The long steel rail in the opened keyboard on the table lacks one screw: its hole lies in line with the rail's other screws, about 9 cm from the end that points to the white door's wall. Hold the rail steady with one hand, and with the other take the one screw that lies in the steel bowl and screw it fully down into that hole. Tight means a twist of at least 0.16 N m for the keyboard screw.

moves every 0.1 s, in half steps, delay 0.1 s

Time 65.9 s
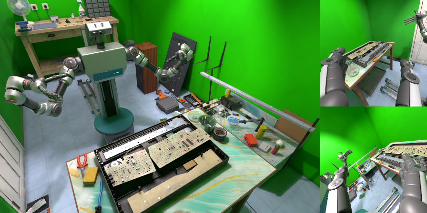C538 R360630470600507503500539408126t500425645i523574647m500574647r477574647e307700507 L531644586465507407410524536126t500576645i523426647m500426647r477426647e510711651

hold
R500498500 L500498500
R500490500e500490500 L500490500e500490500
R500482500e500482500 L500482500e500480500
R500474500e500474502 L500474500e498472500
R500466500e500466500 L500466500e500466500
R500456500e500458498 L500456500e502458500
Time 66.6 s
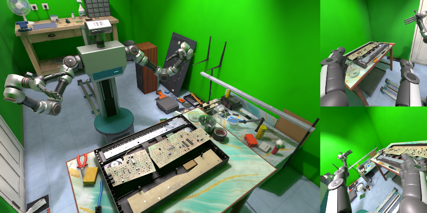C538 R360627470600507503500539408126t500425645i523574647m500574647r477574647e307696507 L531640586465507407410524536126t500576645i523426647m500426647r477426647e510707651

R500450500e499452496 L500450500e504452499
R500450500e499452496 L500450500e504452499
R500456500e500456498 L500456500e502458500
R500460500e500460500 L500460500e500460500
R500460500e500460500 L500460500e500460500
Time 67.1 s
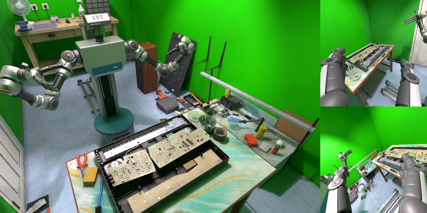C538 R360613470600507503500539408126t500425645i523574647m500574647r477574647e306682506 L531626586465507407410524535126t500576645i523426647m500426647r477426647e511693650

R500462500e500462502 L500462500e498462500
R500460500e500460502 L500462500e498460501
R500458500e500458500 L500458500e500458502
R500460500e500460500 L500458500e500458500
R500458500e500460500 L500458500e500460500
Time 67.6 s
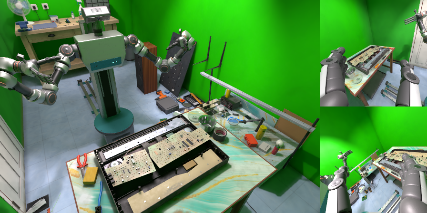C538 R360602470600507503500539408126t500425645i523574647m500574647r477574647e306670506 L531615586465507407410524535126t500576645i523426647m500426647r477426647e511681651

R500460500e500460500 L500460500e500460500
R500462500e500462500 L500462500e498462500
R500460500e500460500 L500460500e500460500
R500460500e500460500 L500460500e500460500
R500460500e500460500 L500460500e500460500
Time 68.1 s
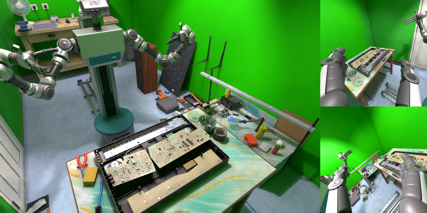C538 R360590470600507503500539408126t500425645i523574647m500574647r477574647e306659506 L531603586465507407410524535126t500576645i523426647m500426647r477426647e511670651

R500462500e500462500 L500462500e498462500
R500460500e500460500 L500462500e498462500
R500460500e500460500 L500462500e498460500
R500458500e500458500 L500458500e500458500
R500458500e500460500 L500458500e500458500
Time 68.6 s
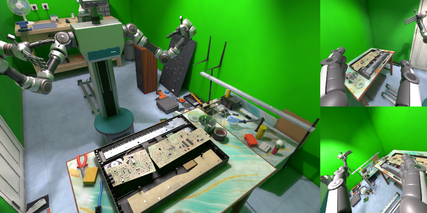C538 R360581470600507503500539408126t500425645i523574647m500574647r477574647e306650506 L531594586465507407410524536126t500576645i523426647m500426647r477426647e511662650

R500458500e500458500 L500458500e500458500
R500460500e500460500 L500460500e500458500
R500460500e500460500 L500460500e500460500
R500462500e500462500 L500462500e500462500
R500468500e501468504 L500468500e496466501
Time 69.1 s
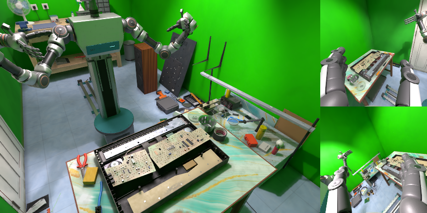C538 R360569470600507503500539408126t500425645i523574647m500574647r477574647e306639506 L531583586465507407410524536126t500576645i523426647m500426647r477426647e511650650

R500478500e500476506 L500478500e494474500
R500488500e501486504 L500488500e496486501
hold
hold
hold
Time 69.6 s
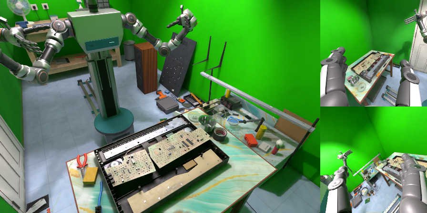C538 R360564470600507503500539408126t500425645i523574647m500574647r477574647e307634507 L531578586465507407410524535126t500576645i523426647m500426647r477426647e510645651

B503500498
B511500494
B520500490
B529500485
B537501481
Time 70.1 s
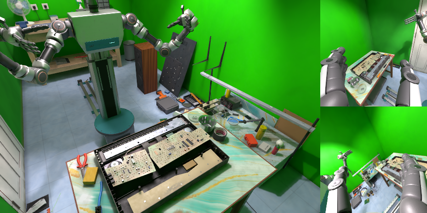C538 R359564466600507501498538408126t500425645i523574647m500574647r477574647e307634502 L533577579463507407411525537126t500576645i523426647m500426647r477426647e514645640

B544502477
B551502473
B557503470
B562506468
B565508466
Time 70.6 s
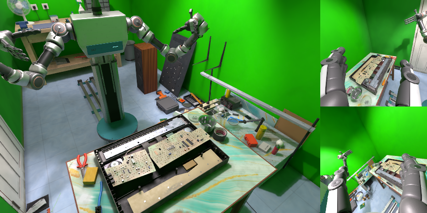C538 R357564445599507491489539408126t500425645i523574647m500574647r477574647e309634485 L541577540454507411415524546126t500576645i523426647m500426647r477426647e530645601

B567509465
B568511464
B568513464
B566514464
B563516466
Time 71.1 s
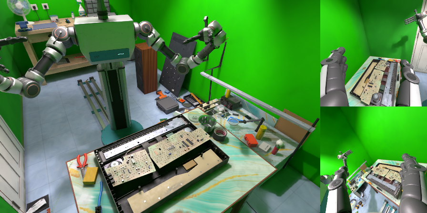C538 R356564418597507478477539411126t500425645i523574647m500574647r477574647e313634465 L550577487443507418422524557126t500576645i523426647m500426647r477426647e548645550

B559517468
B555516470
B549516473
B541515477
B534513481
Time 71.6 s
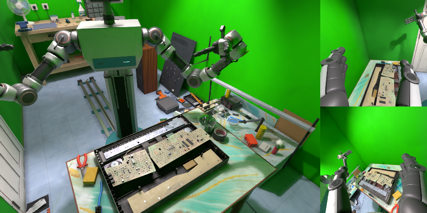C538 R355564398594507467467539414126t500425645i523574647m500574647r477574647e318634451 L556578444434507426429524566126t500576645i523426647m500426647r477426647e560645509

B527511485
B519508489
B510504493
hold
hold
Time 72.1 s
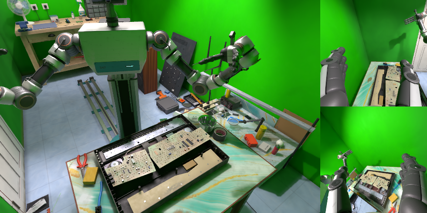C538 R355564391592507463463539416126t500425645i523574647m500574647r477574647e320634447 L558578428430507429432524569126t500576645i523426647m500426647r477426647e564645496

hold
hold
hold
hold
hold
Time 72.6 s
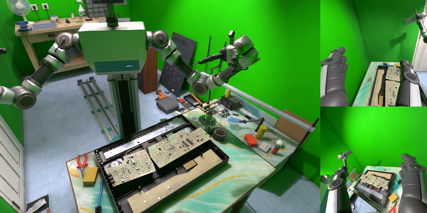C538 R354564392592507462463539416126t500425645i523574647m500574647r477574647e320634447 L557577429430507429432524569126t500576645i523426647m500426647r477426647e564645497

hold
hold
hold
Rt500503501i500499501m500499501r500499501
Rt500522508i500492504m500492504r500492504
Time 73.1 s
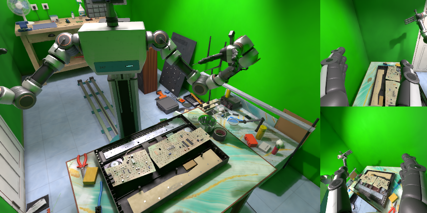C538 R354564392592507463463539416126t500425645i523574647m500574647r477574647e320634447 L557577429430507429432524569126t500576645i523426647m500426647r477426647e564645497

Rt500556510i500470509m500470509r500470509
Rt500586500i500448509m500448509r500448509
Rt500597479i500447505m500447505r500447505
Rt500572476i500464501m500464501r500464501
hold
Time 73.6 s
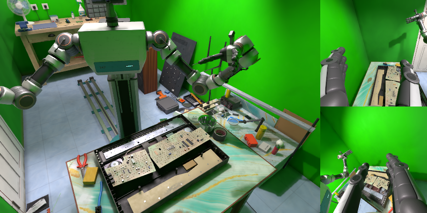C538 R354564392592507463463539416019t500494653i523532657m500532657r477532657e320634447 L557577429430507429432524569126t500576645i523426647m500426647r477426647e564645497

Rm500488499
Rt500515489i500493499m500485499r500493499
R504506501506500500500t500514489 L501506504502498500500t500495500i500505500m500505500r500505500
R514524503522500495500t500513489m500484499 L505520512508494500500t500490500i500510500m500510500r500510500
R523544506539500491500t500514488m500485499 L509538523514490501500t500488500i500512500m500512500r500512500
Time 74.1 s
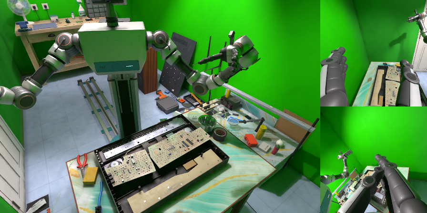C538 R355565392592508463463542417000t500520643i523510655m500532658r477510655e320635448 L557578430431508428431523568126t500573645i523429647m500429647r477429647e564646499

R533562506555500487500t500515486 L513552532518486502500t500490500i500511500m500511500r500511500
R541576508569502486500t500514487m500486499e509542529 L515564539522482501500t500492500i500511500m500511500r500511500
R547590510580502487500t500514487e510544533 L518576544526478502500t500493500i500511500m500511500r500511500
R551596511586504486500t500517484m500487500e509546539 L519582548528474505500t500494500i500511500m500511500r500511500e486534596
R553598511588508487500t500517483e508544541 L519582548526474504500t500494500i500511500m500511500r500511500e484530603
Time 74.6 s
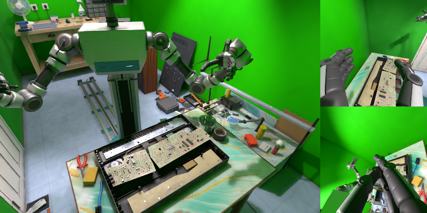C538 R364583394593516468469582452000t500521642i523509655m500532658r477509655e321644454 L561593438442520421421510560098t500560646i523445647m500445647r477445647e562653511

R552598513589510489500t500512487e506540541 L518582550526474504500t500493499i500511500m500511500r500511500e474530586
R551596511589514489500t500514486m500488500e507534539 L519584548526472504500t500492499i500511500m500511500r500511500e464532571
R551598509589516491500t500513487m500487500e507532537 L519582546524472504500t500491499i500512500m500512500r500512500e458530568
R551598509588516493500t500512489m500488500e510528533 L519582548524472504500t500490500i500512500m500512500r500512500e453528565
R551598511588520495500t500513488m500489500e511526532 L519584548523470506500t500490500i500512500m500512500r500512500
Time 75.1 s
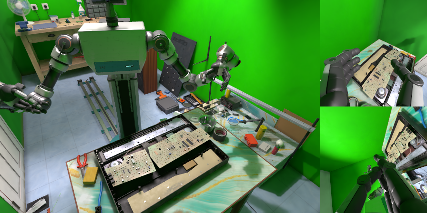C538 R380613397593531478480589540000t500520640i523509655m500534658r477509655e324657467 L567619452465538415407493535069t500550645i523463647m500463647r477463647e550664538

R553598511587522499500t500514487e511524530 L519582548521468505500t500490500i500505500m500505500r500505500
R553596511587524499500t500513488e515522524 L519582548519468505500t500490500i500506500m500506500r500506500
R551596511586526501500m500491500e517522523 L519582546517468504500t500488500
R551598511584528502500m500491499e520522519 L519584546517468504500t500488500
R553598511583532504500t500512489e522520518 L519584546517466504500t500498499i500503499m500503499r500503499
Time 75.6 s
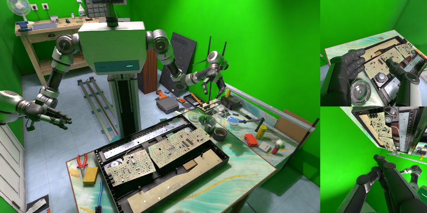C538 R393637400590542487495538592000t500520640i523509655m500533658r477509655e328662473 L573640464486551415401485507047t500537645i523472647m500472647r477472647e536669550

R553596511583534506500e525518515 L517582546515466506500t500490497i500507498m500507498r500507498
R551598511582534508500m500490498e530518512 L517584548513466505500t500496500i500501500m500501500r500501500
R551598509582536508500t500509492m500489498e535518509 L519584548514464503500t500494499i500502500m500502500r500502500
R553596509580540510500t500509492e537520507 L519584546512464503500t500501501i500497501m500497501r500497501
R551594511575540513500t500510491e538518505 L518580544510464502500t500500501
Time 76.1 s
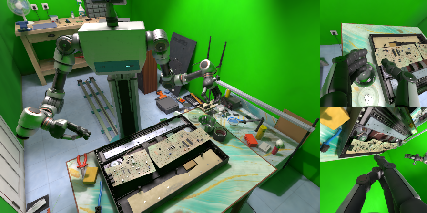C538 R409667404584554499530456585000t500522638i523509655m500531656r477509655e338669478 L579665479512563423407481470033t500528644i523477646m500477646r477477646e510674560

R545584509566536515500t500508492e538514503 L515572539508468502500t500500501
R537570507557532512500t500510491m500491500 L512562534508474502500
R529556507545528509500t500508492 L510550527506478501500
R523542506535522509500t500509491m500488500 L507536520504482499500
R517530504523514508500m500490500 L505526514502488499500
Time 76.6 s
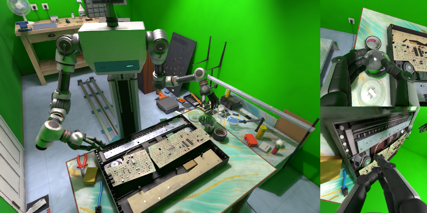C538 R419687406579561506555426538000t500523637i523509655m500532657r477509655e346672479 L583683488530568433418482446035t500528645i523475647m500475647r477475647e495675560

R510518500513508505500t500507493 L504516509502492500500
R504508501506504501500t500509492m500490499 L503506505
R500502500t500510492
Rt500509493 L500500500
Rt500508494m500490499
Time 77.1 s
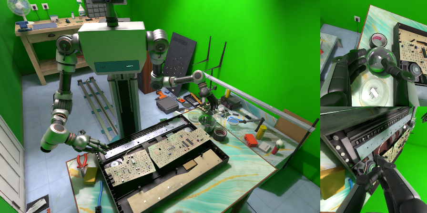C538 R421691407577563507559424528000t500523637i523509655m500532657r477509655e347672479 L584685490533569435421483442035t500528645i523475647m500475647r477475647e493675560

R500504500t500509493m500490499 L502506499
R502516500t500508493m500489499 L509518496
R504526501t500509492m500490499 L514530495e500506485
R502530500t500507493 L514542493
R500530500t500508492m500488499 L512546493
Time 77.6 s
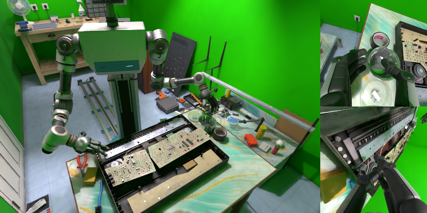C538 R421695407577563507559424528000t500524637i523509655m500532656r477509655e348672480 L586692489533568435421483442035t500528645i523475647m500475647r477475647e493675558

R500526500m500489500 L508546492
R500522500t500507493m500490500 L506544493
R500518500t500508492 L503538495e491504487
R500514500m500488499 L499532496e489504487
R500512500t500511490m500490499 L497528495e490502489
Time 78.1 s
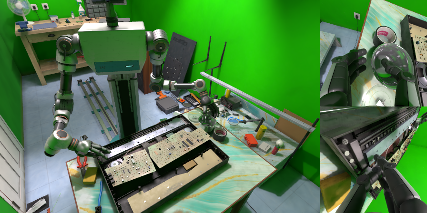C538 R421701407577563507559424528000t500523637i523509655m500533657r477509655e348673480 L588702487533568435421483442035t500528645i523475647m500475647r477475647e492676556

R500510500t500508493m500489499 L497522495
R500506500t500509493m500490499 L499514498
R500504500m500488499 L500508500
Rt500508494m500490499
Rt500507494m500488498 L500502500
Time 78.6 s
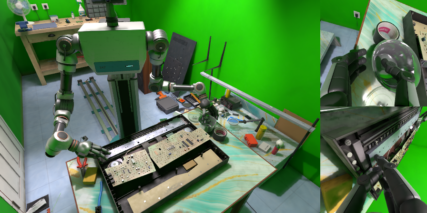C538 R421703407577563507559424528000t500524637i523510655m500532656r477509655e349673481 L587706487533568435421483442035t500528645i523475647m500475647r477475647e491676554

Rt500508492m500489499
Rt500507493
Rt500507493m500490500 Lt500495500i500505500m500505500r500505500
hold
Ri500499500 Lt500495500i500505500m500505500r500505500
Lt500495500i500505500m500505500r500505500
Rt500508493 Lt500495500i500505500m500505500r500505500
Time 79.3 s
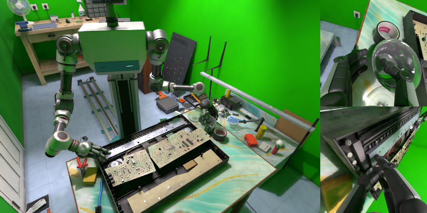C538 R421703407577563507559424528000t500524636i523510655m500533656r477509655e349673481 L587707487533569435421483442027t500524645i523479647m500479647r477479647e491676554

Rt500506495 Lt500495500i500505500m500505500r500505500
Ri500498500m500487499 Lt500495500i500505500m500505500r500505500
Rt500508493m500489499 Lt500495500i500505500m500505500r500505500
Lt500495500i500505500m500505500r500505500
Rt500507494m500490499 Lt500495500i500505500m500505500r500505500
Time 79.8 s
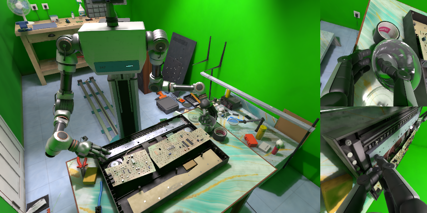C538 R421703407577563507559424528000t500524637i523510656m500532656r477509655e349673481 L587707487533569435421483442012t500516645i523486647m500486647r477486647e491676554

Ri500497499 Lt500495500i500505500m500505500r500505500
Rt500508493i500496499 Lt500495500i500505500m500505500r500505500
Ri500497499 Lt500495500i500506500m500506500r500506500
Rt500506494i500499499m500490500 Lt500495500
Rt500507494i500501500 Lt500492496i500504498m500505498r500504498
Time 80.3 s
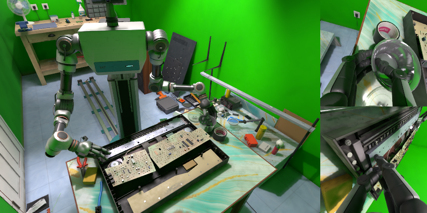C538 R421703407577563507559424528000t500524636i523509656m500532656r477509655e349673481 L587706487533569435421483442001t500511645i523494647m500492647r477494647e491676554

Rt500508493i500499500 Lt500482489i500508495m500510494r500508495
Rt500506495m500489499 Lt500473482i500513492m500515491r500513492
Ri500497499 Lm500516492r500513493
Rt500508493i500498499m500488498 Li500512494r500515493
Rm500490499 L500496500t500475485
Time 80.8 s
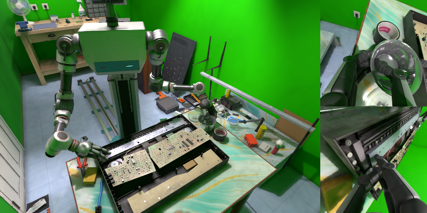C538 R421703407577563507559424528000t500524637i523510656m500532656r477509655e349673481 L587707487533569435421483442000t500508643i523496645m500493646r477494646e491676554

Rt500506495i500498499m500490499 L500490500m500517492
Rt500506494 L500480500
Rt500508493i500496499m500489500 L500466500
Rt500506494 L500454500e509500504
Rt500508493i500496499m500489500 L500446500e514500503
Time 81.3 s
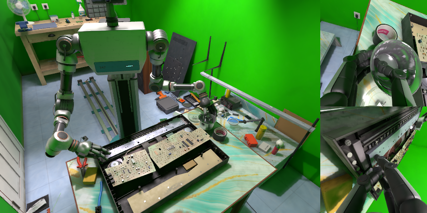C538 R421703407577563507559424528000t500525636i523510655m500533656r477509655e349673481 L587701487533569435421483441000t500508643i523496645m500493646r477494646e492676555

Rt500507494i500495499m500487499 L500446500e517500504
Rt500510491m500489499 L500454500
Rt500507494m500487498 L500466500
Ri500496500m500489499 L500482500
Rt500507494m500489499 Li500511495
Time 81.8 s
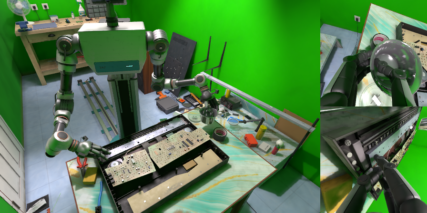C538 R422703407577563507559424528000t500525636i523509655m500533656r477509655e349673481 L587690487533569435421483441000t500508643i523496645m500493646r477494646e496676557

Rt500506495
Rt500507494
Ri500498499 L500496498499496504500
Rt500509491i500497499m500489500 L502486490500488516500
Rt500507493i500498499 L504480483503476530500e538510464
